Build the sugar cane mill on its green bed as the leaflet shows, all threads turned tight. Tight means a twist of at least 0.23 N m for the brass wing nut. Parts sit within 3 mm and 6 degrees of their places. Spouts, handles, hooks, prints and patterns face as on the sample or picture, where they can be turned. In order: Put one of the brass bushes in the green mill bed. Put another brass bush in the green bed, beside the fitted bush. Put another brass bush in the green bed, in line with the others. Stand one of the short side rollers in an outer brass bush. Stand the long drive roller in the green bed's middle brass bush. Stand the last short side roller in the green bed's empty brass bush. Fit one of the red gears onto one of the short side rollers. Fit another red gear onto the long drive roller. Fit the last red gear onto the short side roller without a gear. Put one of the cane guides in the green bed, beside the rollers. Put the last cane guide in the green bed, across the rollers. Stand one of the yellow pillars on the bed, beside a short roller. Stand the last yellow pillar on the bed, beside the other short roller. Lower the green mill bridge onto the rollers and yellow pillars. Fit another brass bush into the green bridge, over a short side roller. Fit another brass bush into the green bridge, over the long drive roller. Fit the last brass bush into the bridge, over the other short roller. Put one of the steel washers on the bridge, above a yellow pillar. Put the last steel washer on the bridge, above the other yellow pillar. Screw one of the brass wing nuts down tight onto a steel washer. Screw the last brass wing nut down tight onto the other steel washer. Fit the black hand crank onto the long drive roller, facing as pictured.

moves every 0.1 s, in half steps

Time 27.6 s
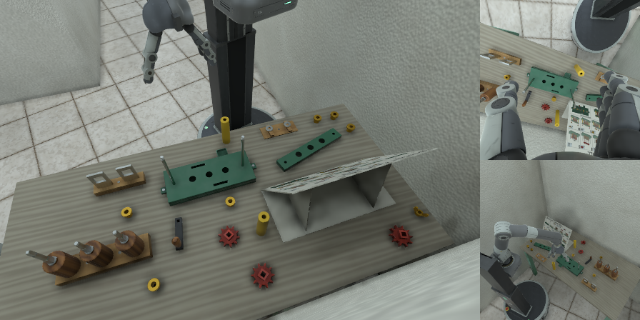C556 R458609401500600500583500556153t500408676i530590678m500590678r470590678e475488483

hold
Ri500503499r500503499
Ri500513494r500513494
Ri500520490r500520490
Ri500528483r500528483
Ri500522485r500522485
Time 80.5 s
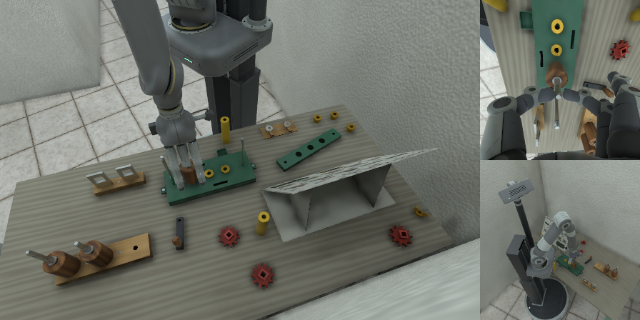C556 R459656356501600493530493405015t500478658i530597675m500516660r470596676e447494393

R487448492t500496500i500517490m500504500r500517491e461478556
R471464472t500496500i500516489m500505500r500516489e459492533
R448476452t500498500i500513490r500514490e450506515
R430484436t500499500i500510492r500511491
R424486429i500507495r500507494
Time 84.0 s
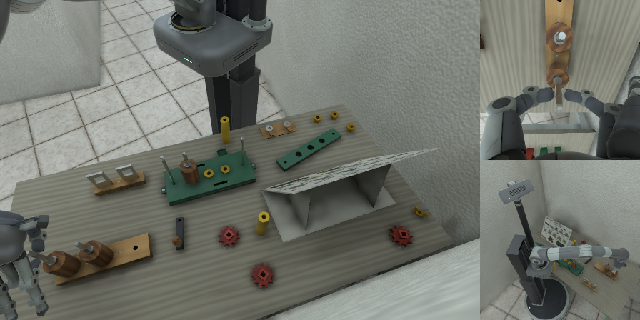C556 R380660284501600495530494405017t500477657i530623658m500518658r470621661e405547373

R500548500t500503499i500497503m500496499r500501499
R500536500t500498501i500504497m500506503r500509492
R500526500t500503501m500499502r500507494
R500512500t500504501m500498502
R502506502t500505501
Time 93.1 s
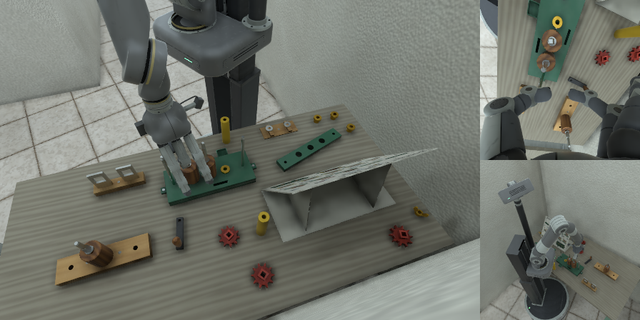C556 R458643347503600494555493416028t500474658i530624657m500525660r470623659e440491402

R421506422500512500500r500503498
R418506424500512500500r500504496
R418506424500512500500r500502498
R420506424500512500500r500501499
R423508423500514502500
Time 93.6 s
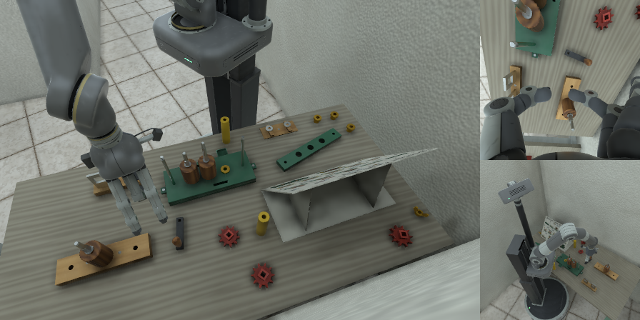C556 R434645323503600495543494410028t500473658i530624657m500525660r470625657e426501394

R423508423500512502500
R422510425500512500500
R420510424498512500500
R422512425498510502500
R426514425498508502500
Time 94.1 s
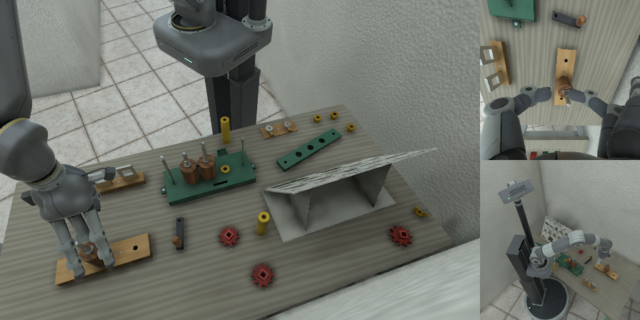C556 R412648302502600495533494406028t500473658i530624657m500525660r470625657e417515384

R432516430500508502500
R440518442500506502500
R462520463
R483518483498502500500
R495510495
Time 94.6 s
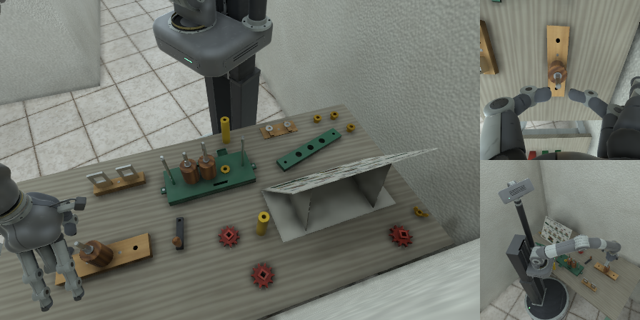C556 R401653291502600495530495405028t500473658i530624657m500525660r470625657e413529376

R498502500498500502500
hold
hold
hold
R502510500
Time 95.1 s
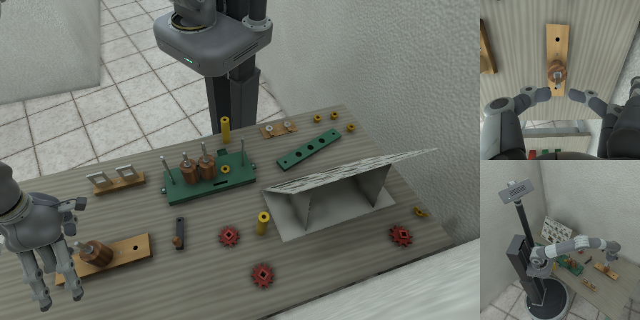C556 R401653291502600494530494405028t500473658i530624657m500525660r470625657e413529376

R504524501t500504500m500496500
R504538501t500502499i500499501m500496498r500499501e489524492
R502546498t500503500i500501500m500497500r500501500
R500548500t500502499i500499501m500496498r500499501
R500546502t500506498i500494505m500490496r500494505
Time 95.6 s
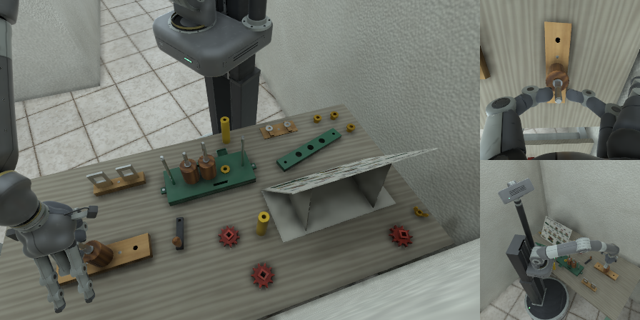C556 R402663291502600495530494405022t500476657i530625657m500521659r470625657e411535373

R498536500t500500499i500499500m500499500r500499500
R498524500t500503499i500496503m500496499r500499500
R500514502t500502502i500504497m500499503r500507494
Rt500503501r500507494
R500500500t500504501m500498502
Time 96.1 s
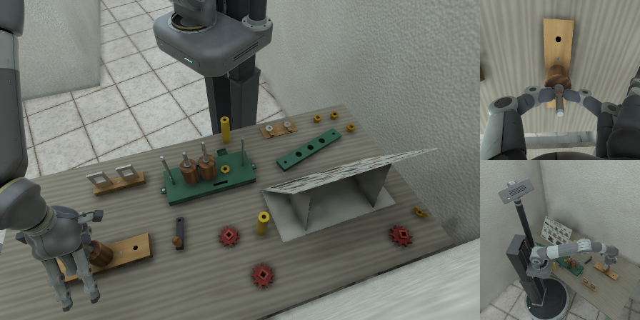C556 R401670291502600495530494405012t500480658i530625657m500515660r470623659e411539371

Rt500500501m500496501
Rt500499500m500495500
Rt500501499m500499499
Rt500506497i500497502m500494496r500498502
Rt500510495i500494505m500488492r500494505
R500498500t500511495i500493506m500485491r500490508
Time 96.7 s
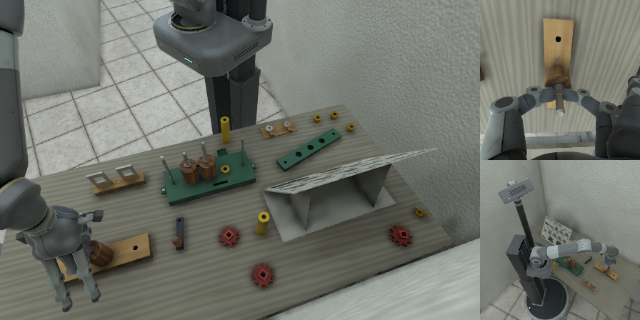C556 R401670291502600494530494405007t500482657i530621660m500512659r470621661e411539371

R500486500i500492506
R500470500t500510495i500492506m500485491r500492506
R500454500t500510495i500492506m500484491r500492505
R504448503i500492505r500492505
R517456509i500492505r500492505
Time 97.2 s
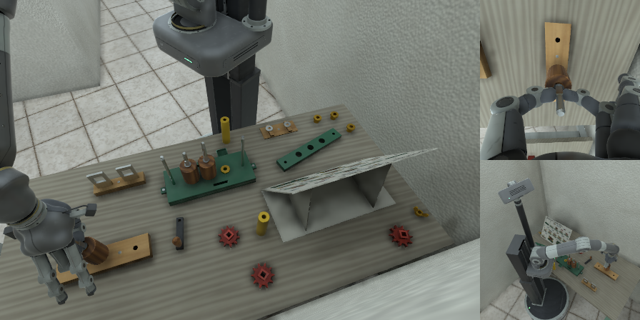C556 R402660291502600494530494405006t500483657i530608669m500512660r470608669e412533374

R535470521i500492505r500492505
R557480535i500492505r500492505
R575482546i500493504r500493504
R586484552
R588484553
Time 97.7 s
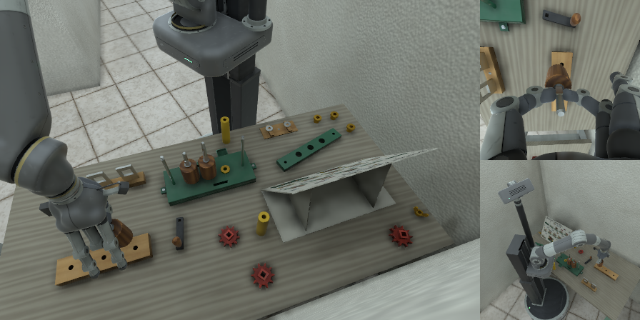C556 R418656301501600494530494405006t500483657i530599675m500512660r470599675e419520378

R588486553
R588486553i500498501r500499500
R590488553
R589488555
R588488555r500498501
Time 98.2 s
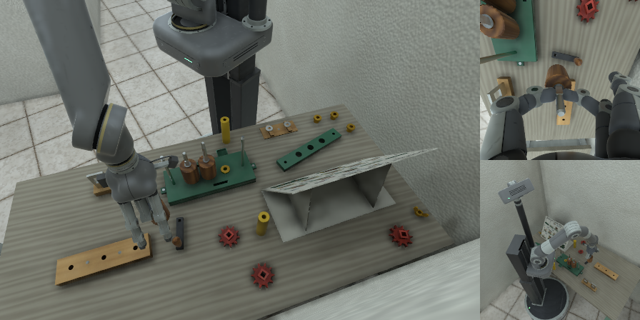C556 R445653317501600494530494405006t500483657i530597676m500512660r470597675e431508382

R588486555e542470516
R588488553
R588488555
R587488557
R587490557
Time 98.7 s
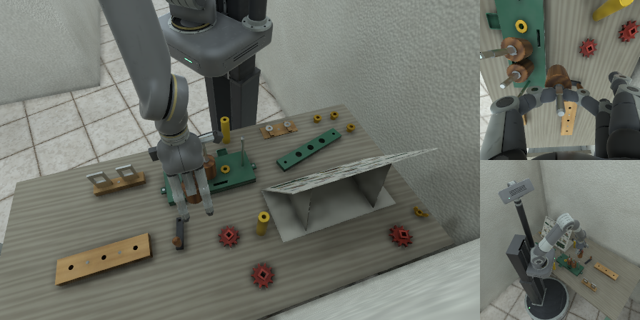C556 R470650333501600494530494405006t500483657i530597676m500512660r470595676e446499386

R583494558
R580496564
R574502571
R565510577
R548516580500500500500
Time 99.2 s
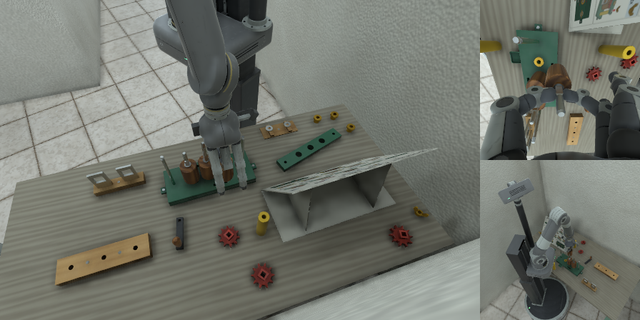C556 R490651352501600494530494405006t500483657i530597676m500512660r470595676e462494391

R530520579
R506514566
R485506550
R476506528
R479510512
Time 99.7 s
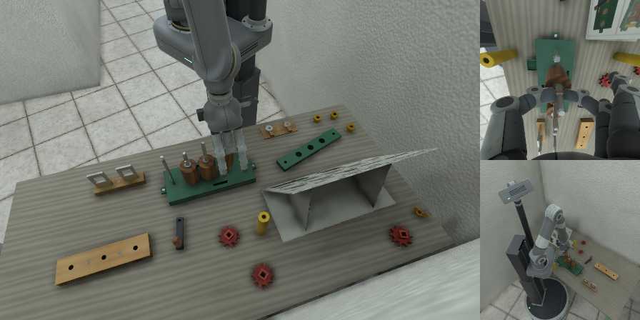C556 R489655365501600494530494405006t500483657i530597676m500512660r470595676e470492394

R489510504
R496506501
hold
hold
hold
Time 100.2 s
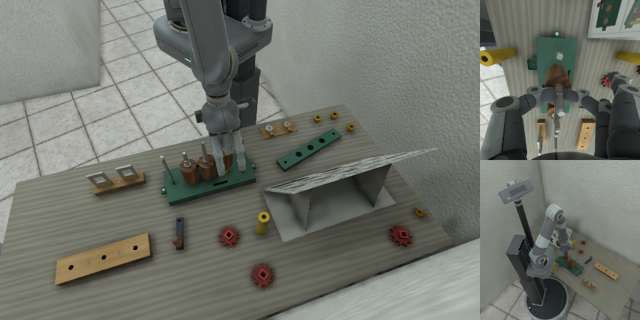C556 R488656365501600494530494405006t500483657i530597676m500512660r470595676e471493393

hold
hold
R498508502498500500500
R497516504
R499518504
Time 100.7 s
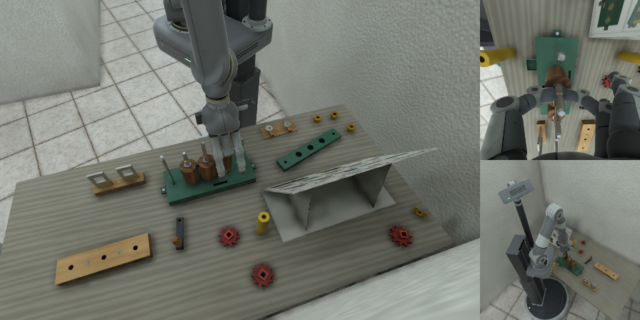C556 R488658366502600493530493405006t500483657i530597676m500512660r470595676e474494392

R498516502
R498516502
R500516500
R502520500
R500522500
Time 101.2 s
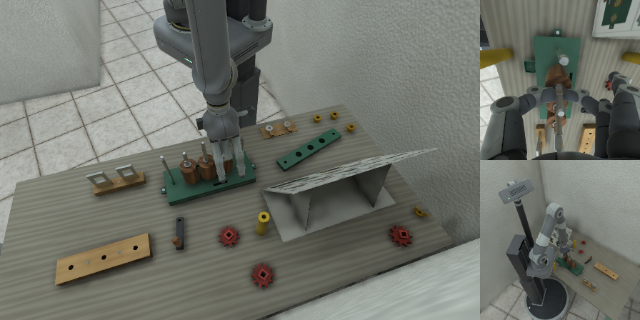C556 R488664366502600493530493405006t500483657i530597676m500512660r470595676e480498387

R498518500
R498514500498498500500
hold
hold
R500500500
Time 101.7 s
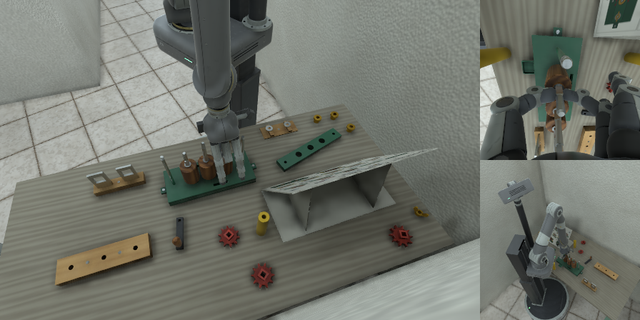C556 R488667366502600493530492405006t500483657i530597676m500512660r470595676e485500385

hold
hold
Rt500505498m500491496
R500498502t500501500m500499500
R500484502t500498500m500501500
R500470500t500497499m500502499
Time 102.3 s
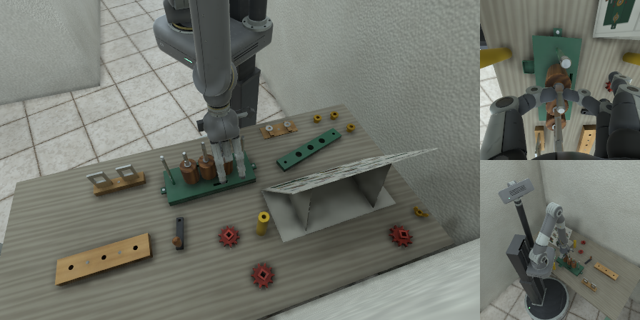C556 R488665366502600493530492405010t500481658i530597676m500514661r470595676e484499386

R498450500t500496500m500503499
R498436500t500494500i500508496m500507499r500508496
R498430498500504500500i500516491m500506500r500517491e430456560
R500434490502508500500t500499500i500520487m500504500r500517490e447464557
R505456470504514501500t500495500i500516488m500507500r500515490e464484528
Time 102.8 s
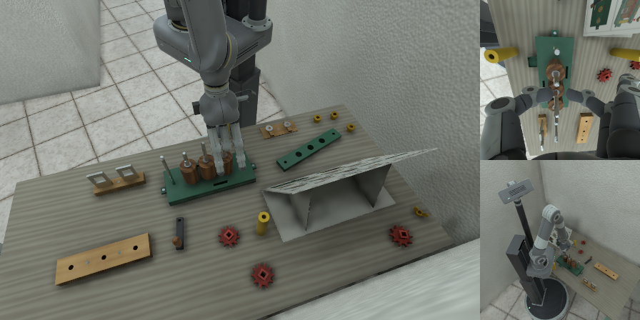C556 R487648364501600492526492404021t500476658i530614666m500521660r470611668e468488400

R506482446502522500500i500510492m500506500r500510492e481506490
R506510424504532499500i500509493r500511491e497524453
R508528410504542499500r500508493e509540428
R510540404504552499500i500505496
R507548406502558500500i500504496r500503498
